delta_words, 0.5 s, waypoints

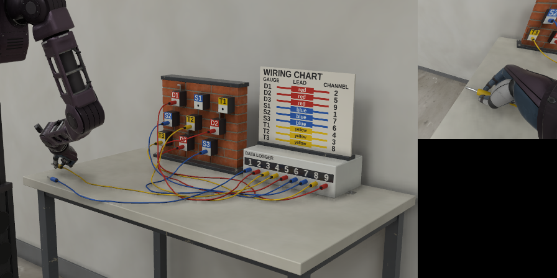R -504 533 1997, -44 81 38, 67 2 74, 3, tips 13 28 104, 13 50 105, 6 38 54, -8 36 48, -18 35 43. Base. Camera 561, 0 22 98, 100 0 0

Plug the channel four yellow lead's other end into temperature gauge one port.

R right 70 up 90 near 20 tipnear 1 cw 17 tipleft 15 close 3t501514496i502487495m500500499r500500500l500500500 B500500500
